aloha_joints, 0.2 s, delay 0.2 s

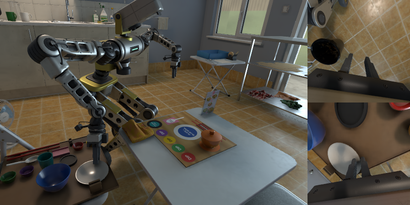R joints 36 106 -95 123 34 -43 31, 186 -517 458, 13 -32 -94, -34 87 -34, 13. L joints 47 105 -62 131 89 -73 29, 265 400 597, 0 0 -100, 0 100 0, 36. Torso joints 88. Base. Camera 605 -1009 1012, -31 86 -41, 93 35 4
[0.826, 1.829, -1.075, 2.281, 1.552, -1.280, 0.499, 0.33, 0.635, 1.856, -1.653, 2.145, 0.595, -0.746, 0.548, 0.12, 0.088, 0.000, 0.000, 0.000]

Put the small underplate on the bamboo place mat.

[0.826, 1.829, -1.074, 2.282, 1.553, -1.282, 0.500, 0.33, 0.637, 1.853, -1.660, 2.149, 0.576, -0.756, 0.565, 0.00, 0.088, 0.000, 0.000, 0.000]
